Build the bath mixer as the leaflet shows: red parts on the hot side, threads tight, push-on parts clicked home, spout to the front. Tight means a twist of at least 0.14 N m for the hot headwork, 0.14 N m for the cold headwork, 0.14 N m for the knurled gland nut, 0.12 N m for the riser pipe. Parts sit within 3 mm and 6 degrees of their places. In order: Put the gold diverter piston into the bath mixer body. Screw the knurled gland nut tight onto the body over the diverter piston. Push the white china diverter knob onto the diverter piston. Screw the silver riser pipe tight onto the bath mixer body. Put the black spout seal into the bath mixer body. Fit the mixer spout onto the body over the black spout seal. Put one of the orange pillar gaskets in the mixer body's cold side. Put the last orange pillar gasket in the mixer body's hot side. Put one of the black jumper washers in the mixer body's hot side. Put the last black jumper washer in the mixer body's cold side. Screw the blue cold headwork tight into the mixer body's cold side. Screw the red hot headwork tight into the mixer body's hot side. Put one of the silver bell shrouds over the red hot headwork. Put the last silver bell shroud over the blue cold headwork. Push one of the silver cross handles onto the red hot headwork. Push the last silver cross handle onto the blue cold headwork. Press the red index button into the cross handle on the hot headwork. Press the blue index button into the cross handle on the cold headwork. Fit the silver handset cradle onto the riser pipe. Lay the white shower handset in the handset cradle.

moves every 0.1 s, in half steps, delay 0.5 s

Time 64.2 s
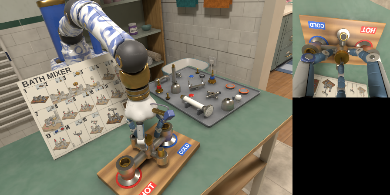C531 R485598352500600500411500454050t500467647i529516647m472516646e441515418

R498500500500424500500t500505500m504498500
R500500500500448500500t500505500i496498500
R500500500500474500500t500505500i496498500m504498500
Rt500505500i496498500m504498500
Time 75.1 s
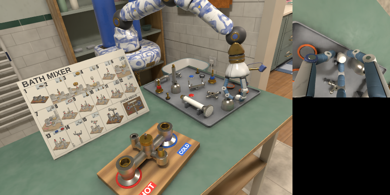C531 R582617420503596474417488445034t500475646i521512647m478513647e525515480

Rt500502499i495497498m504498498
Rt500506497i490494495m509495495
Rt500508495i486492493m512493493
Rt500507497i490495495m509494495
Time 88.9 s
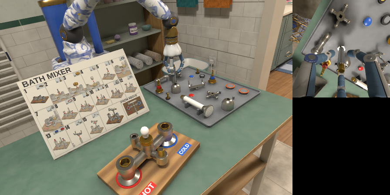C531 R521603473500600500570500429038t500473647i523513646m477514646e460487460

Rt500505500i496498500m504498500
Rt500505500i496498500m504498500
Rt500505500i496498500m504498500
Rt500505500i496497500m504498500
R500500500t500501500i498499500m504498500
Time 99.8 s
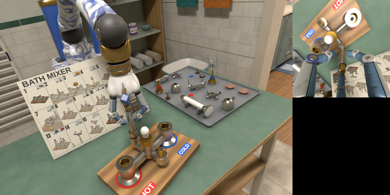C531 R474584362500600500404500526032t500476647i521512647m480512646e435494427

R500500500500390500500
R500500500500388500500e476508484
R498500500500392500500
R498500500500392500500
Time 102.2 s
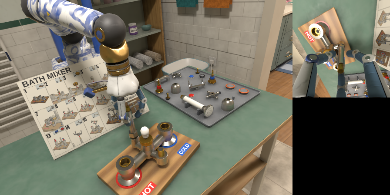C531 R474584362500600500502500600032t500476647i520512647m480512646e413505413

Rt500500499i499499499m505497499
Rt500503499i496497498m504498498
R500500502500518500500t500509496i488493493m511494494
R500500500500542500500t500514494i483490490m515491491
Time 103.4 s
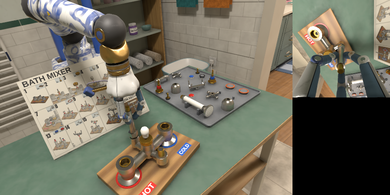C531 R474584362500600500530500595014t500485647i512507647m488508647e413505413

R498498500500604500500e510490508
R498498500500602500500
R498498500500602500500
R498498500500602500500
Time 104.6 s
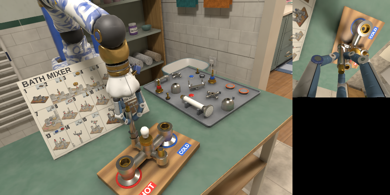C531 R474585362500600500549500413013t500486646i512508647m488508646e422497419

R498498502500604498500e512492510
R498498502500604500500
R498498502502602500500
R500498502500602500500
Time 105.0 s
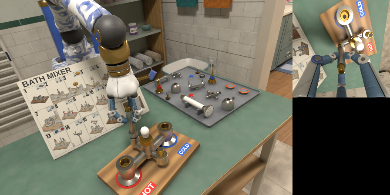C531 R474585362500600500475500403013t500486646i512507647m488508646e426495422

R500498502500604500500
R500498502500602500500
R500498502500602500500
R500498502500602500500t500515493i481489488m516487490e514498509
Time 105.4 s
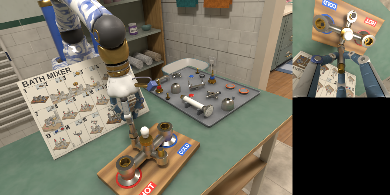C531 R474585362500600500414500449013t500485646i512507647m488508646e429494424

R500498502500588500500t500507497i491495495m507494496
R500498502500570500500t500499500i500500501m499500500
R500498502500542500500i501501500m499501500
R500498500500518500500t500499500i501501500m498501500
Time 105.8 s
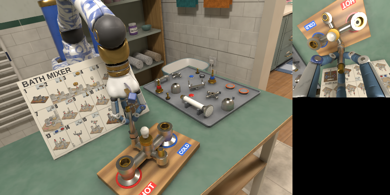C531 R474585362500600500403500524013t500485646i512507647m488508646e434493427

Rt500499499i501501499
Rt500497499i502502499m497501499
Rt500493500i507505499m494503500
Rt500494500i506504499
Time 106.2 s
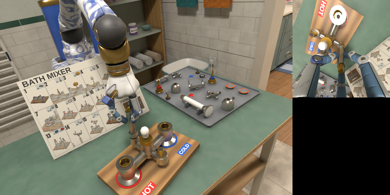C531 R474585362500600500433500574016t500483647i514507648m487509647e437493429

hold
Rm497501500
R500500500500486500500
R500500500500462500500
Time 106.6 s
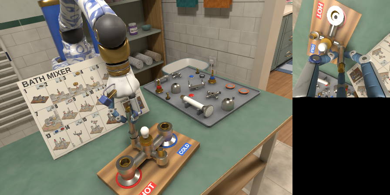C531 R474585362500600500436500577021t500481646i516508647m485510646e438493429

R500500500500434500500
R498500500500408500500
R498500500500394500500
R498498500500392500500
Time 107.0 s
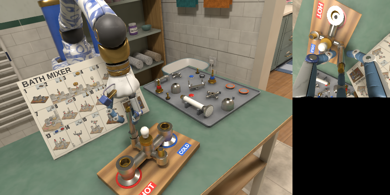C531 R474585362500600500435500576032t500476646i521512646m480512647e438493429

R500498500500392500500
R502500500500390500500e474506485
R500500500500390500500
R498500500500392500500
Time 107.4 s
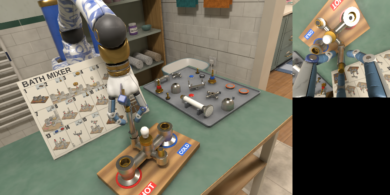C531 R474585362500600500405500530033t500476646i521512646m479512646e435493428

R500500500500392500500
R500500500500390500500
R500500500500390500500
R500500500500390500500e476510484
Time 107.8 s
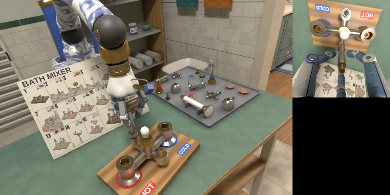C531 R474585362500600500414500450033t500476646i521512646m479512646e431494425

R500498500498390500500
R500498500498390500500
R500500500500392502500
R500500498500392502500
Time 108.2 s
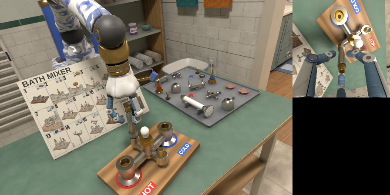C531 R474585362500600500478500402033t500476646i521512646m479512646e427495422

R500500500500390500500e481516486
R498500502500390500500
R498500500500392500500
R500500500500390500500
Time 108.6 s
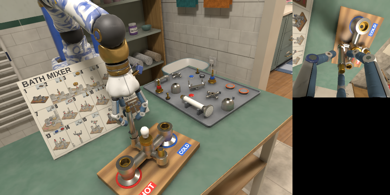C531 R474584362500600500558500418033t500476646i521512646m479512646e422496420

R500500500498390502500
R500500500498392502500e485516489
R500500502500390500500
R500502500500388500500
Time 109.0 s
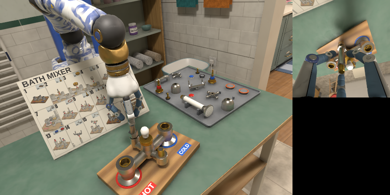C531 R473584362500600500599500487033t500476646i521512646m479512646e418499417

R500500500498390500500
R500500500500390500500
R500500500500402500500t500505500i497498500m504498500e488518490
R500500500500422500500
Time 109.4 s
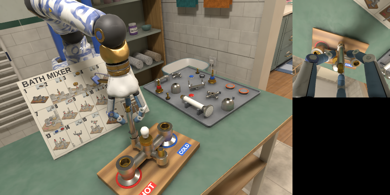C531 R474585362500600500577500564033t500476646i521512646m479512646e415502415

R500498500498450500500i497498500m504497500
R500500502498476500500t500505500i496498500m504497500
Rm504497500
R500500500t500504500i496498500m504498500
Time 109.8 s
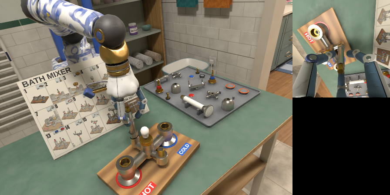C531 R474585362500600500505500600033t500476646i521512646m479512646e413505413

Rt500499500i496498500m504498500
R500500500502506500500m504498500
R500500500502526500500i496498501m500500499
R500500500500552500500t500502499i499499499m502499498
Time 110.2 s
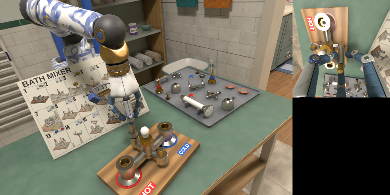C531 R474585362500600499473501596022t500482647i517510646m484509647e411507412

R498500500500576500500t500508497i492496496m509495495
R500498500500594500500t500514494i485492490m516490491e507490505
R500498500500602500500t500517492i481490488m520487487
R500498500500604500500m519486487
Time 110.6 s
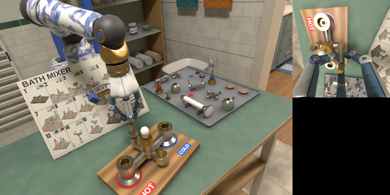C531 R474585362500600500478500598018t500482647i514508647m487508647e411507412

R498498500500602500500
R498498500500604500500
R498498500502602500500m517485488
R498498500502602498500e508490509
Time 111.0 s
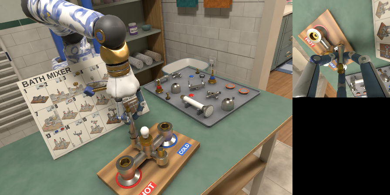C531 R474585362500600500538500593014t500484646i513506646m489509646e413505413

R498498500500602500500
R498498500500602500500
R498498502500604500500
R498498502500604500500i481492489e510490508
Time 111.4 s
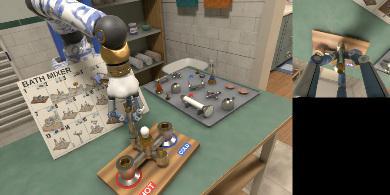C531 R474585362499600500592501540013t500485646i512506646m489509646e416502415

R498498500500602500500
R498498502502602498500
R498498502502602498500m518484487
R498498502500604500500
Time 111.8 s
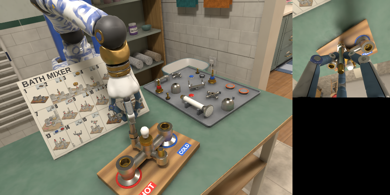C531 R474585362500600500594500465013t500485646i512506646m489509646e419500417

R498498502500604500500
R498498502500602500500
R498498502500602500500
R498498502500602498500
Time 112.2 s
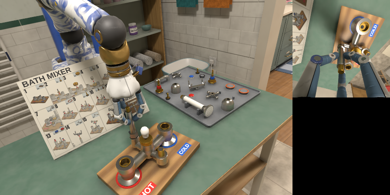C531 R474585362500600500543500410013t500485646i512507646m489509646e422497419

R498498502500604498500e512494510
R500498502500604500500
R500498502502604500500
R500498502500602500500i481493489m517483487
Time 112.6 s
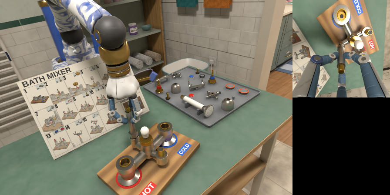C531 R474585362500600500467500406013t500485646i512507646m489509646e426495422

R500498502500602500500
R500498502500602500500
R500498502500602498500
R500498502500598498500t500511495i487495493m513489492e514496509
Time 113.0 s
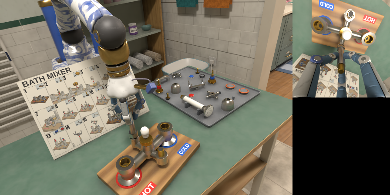C531 R474585362500600500410500456013t500485646i513507646m489509646e430494424

R500498502500582500500t500503499i496498498m504496498
R500498500500560500500t500499500i501500500m499500500
R500498500500532500500t500499500i501501500m499500500
R500498500t500498500i501501500m498500500
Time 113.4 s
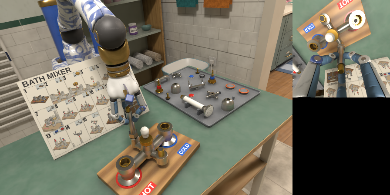C531 R474585362500600500405500531013t500485646i512507646m489509646e434494427

Rt500498499i501502499m498500499
Rt500494499i505504499m493503499
Rt500495500i505504500m493503500
Ri505503501m494502501
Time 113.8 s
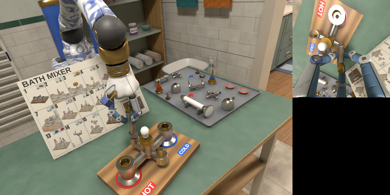C531 R474585362500600500435500576016t500483647i514507646m488510646e437493429

R500500500500496500500m496500501
R500500500500476500500t500499500
R500500500500452502500
R498500500500424502500
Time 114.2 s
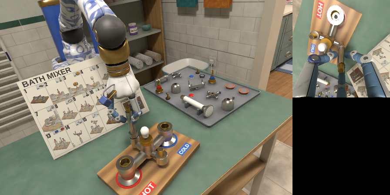C531 R474585362500600500436500577024t500479646i517510645m485511646e438493429

R498500500500402500500
R500498500500392500500
R500498500500390500500
R500500500500390500500
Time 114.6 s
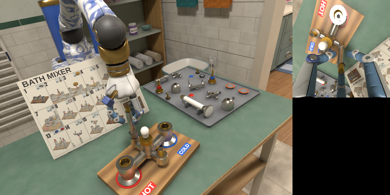C531 R474585362500600500427500568031t500477646i520512646m480512647e437493429

R500500500500390500500
R498500500500390500500
R500500500500390500500
R500500500500388500500e474506485
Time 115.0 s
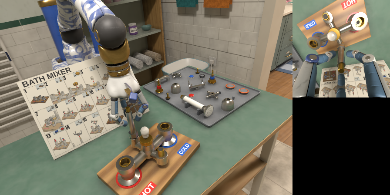C531 R474585362500600500400500502032t500476646i520512647m479512647e434493427

R500500500500390500500
R500500500500390500500
R500500500500390500500
R500498500500392500500
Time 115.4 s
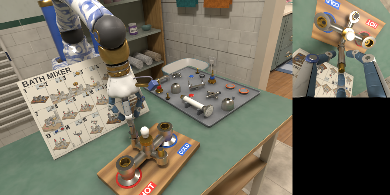C531 R474585362500600500431500428032t500476646i520512647m479512647e430494425

R498500500500390500500
R500500500498390500500e479512486
R500500500498390500500
R500500500500390502500
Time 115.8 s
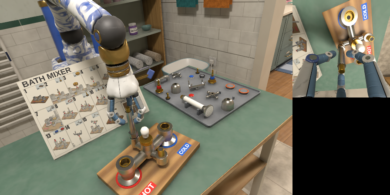C531 R474585362500600500507500400032t500476646i520512647m479512647e426495422

R500500500500392502500
R500500500500390500500
R498500500500390500500e479516486
R500500500500390500500
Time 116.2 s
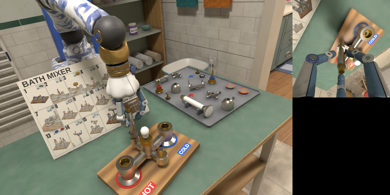C531 R474585362500600500578500438032t500476646i520512647m479512647e421497419

R500500500498392500500
R500500502498392500500
R500500500498390500500
R500500500500390502500
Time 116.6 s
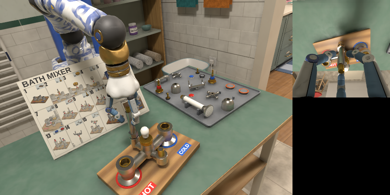C531 R474585362500600500599500516032t500476646i520512647m479512647e418500417

R498500500500392502500t500502500i498499500m502499500e485520489
R500500500500408500500t500504500i496498500m504498500
R500500500500430500500t500504500
R500500500498460500500t500504500i496497500m504498500
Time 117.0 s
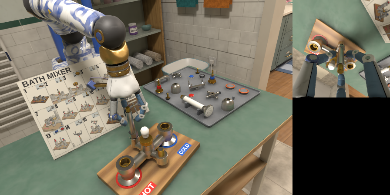C531 R474585362500600500555500583032t500476646i520512647m479512647e414503414

Rt500504500i496497500m504497500
Rt500504500i496497500m504497500
Rt500504500i495498500m505497500
Rt500499500i495498500m505498500
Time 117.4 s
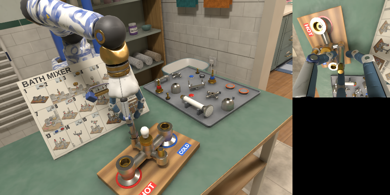C531 R474585362500600500485500599027t500479646i518511647m481511647e412507412

R500498500500512500500t500503499i496498498m504498498
R500500500502536500500t500509495i489494493m511494493
R500500500502562500500t500516492i482490488m518489488
R500498500500586500500t500516492i480489487m519488487
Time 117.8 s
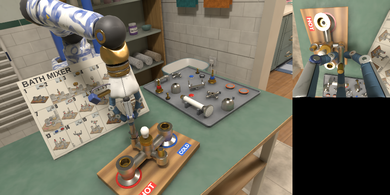C531 R474585362500600500474500597018t500483647i514508647m486508647e412507412

R500498500500598500500e506490507
R500498500500602500500
R498498500500602500500i481490488m518487488
R498498500500602498500
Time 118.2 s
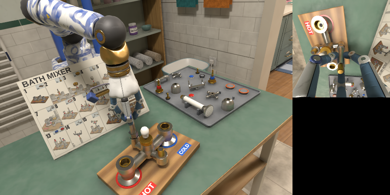C531 R474585362500600500492500600014t500484646i513506646m488508646e412507412

R498498500500602498500
R498498500500602500500
R498498500502604500500e514490507
R498498500502604500500
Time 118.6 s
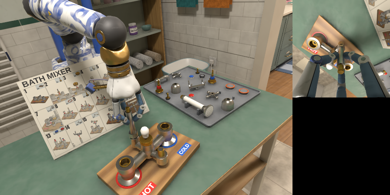C531 R474585362500600500561500579013t500485646i512506646m488508646e414504413

R498498500500604500500
R498498502500602500500m518485487
R498498502500602500500
R498498500500602500500e512492508
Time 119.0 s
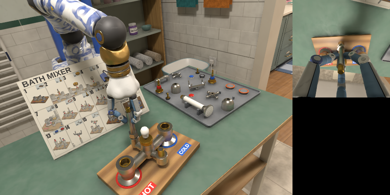C531 R474585362500600500599500515013t500485646i512507646m488508646e417501416

R498498502500602500500
R498498502502602498500
R498496502500602498500
R498498502500602500500
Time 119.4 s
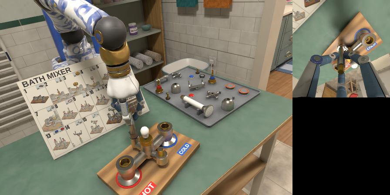C531 R474585362500600500580500441013t500485646i512507646m488508646e421498418

R498498502500604500500
R498496502500604500500
R498498502500604498500
R500498502500602498500i480490487m517485487e512496510
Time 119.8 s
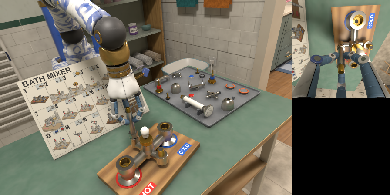C531 R474586362500600500517500401013t500485646i512507646m488508646e424496420

R500496502502602500500
R500496502502602500500
R501498504500604500500
R500498502500602500500
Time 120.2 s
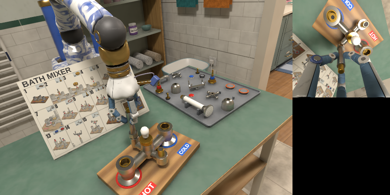C531 R474586362500600500443500418013t500485646i512507646m488508646e428494423

R500498502500602500500
R500496502500602500500
R500496502500592500500t500508497i490495495m509492495
R500498502500574500500t500501500i499500500m501500500
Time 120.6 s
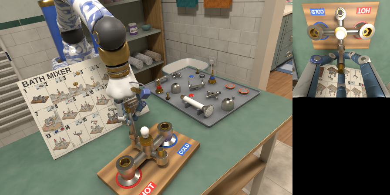C531 R474586362500600500402500482013t500485646i512507646m488507646e432494425

R500498502500548500500t500499500i501500500m499501500
Rt500499499i501501499m499501499
R500498500500504500500t500498499i501501499m498500499
Rt500498499i501502499m497501499
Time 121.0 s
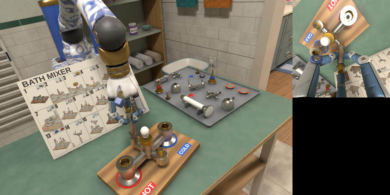C531 R474586362500600500416500555013t500485646i512507646m488507646e437494428

Rt500493500i506505500m493503500
R500500500t500495500
Rt500496501m495502501
R500500500500492500500e493498495
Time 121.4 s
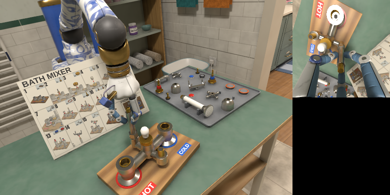C531 R474585362500600500436500577018t500482646i515507647m487509646e439494430

R500500500500470500500i501500500e489498494
R498500500498444500500
R500500500498420500500
R500498500500406500500
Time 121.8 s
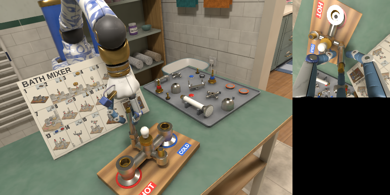C531 R474585362500600500436500577030t500477646i520511646m481511646e439494430

R500500500500400502500
R498500498500398502500
R500500500500398500500e474504485
R500500500500400500500
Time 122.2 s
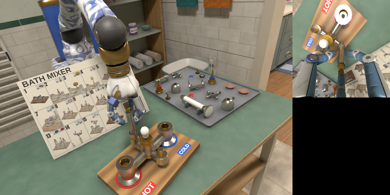C531 R474585362500600500416500554032t500476647i521512646m480512647e437493429

R498498500500400500500
R500498500500398500500
R500500500500398500500
R500500500500398500500
